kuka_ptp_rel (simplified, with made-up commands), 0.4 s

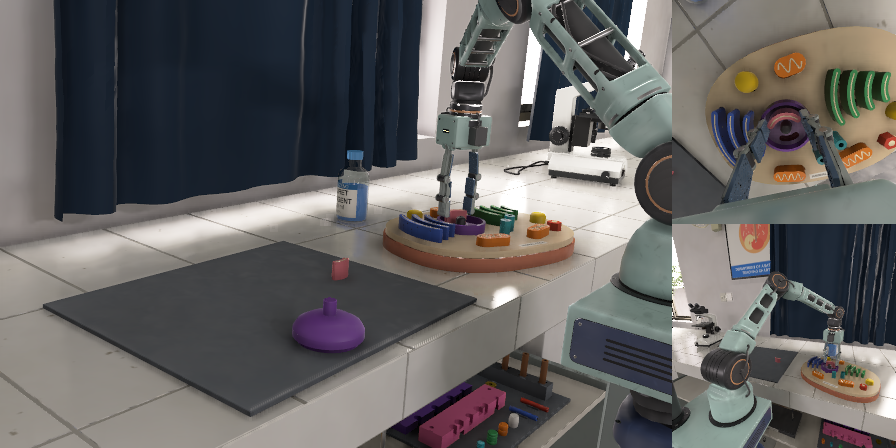R joints 4 44 -40 83 30 64 -33, 526 -273 86, 0 0 -100, -26 -97 0, 55. Torso joints 437. Base. Camera -204 952 400, 63 -73 -25, -75 -66 5

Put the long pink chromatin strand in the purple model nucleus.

PTP_REL {A1 0.10, A2 0.32, A3 0.26, A4 0.39, A5 0.20, A6 -0.69, A7 -0.17}
GRIP(45.6)
